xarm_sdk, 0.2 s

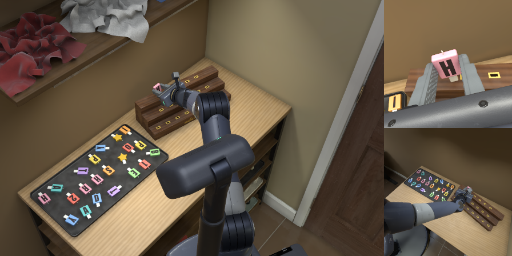R 804 -71 183, 88 26 -41, 34 -93 14, 31. Base. Camera -463 421 1461, 59 -31 -74, -42 -91 4
arm.set_servo_cartesian([804.4, -70.7, 182.8, 160.6, -64.5, 37.8])
arm.set_gripper_position(241)
base.move(0.0, 0.0, 0.0)

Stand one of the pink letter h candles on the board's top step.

arm.set_servo_cartesian([822.4, -87.9, 181.0, 173.4, -69.7, 20.0])
arm.set_gripper_position(213)
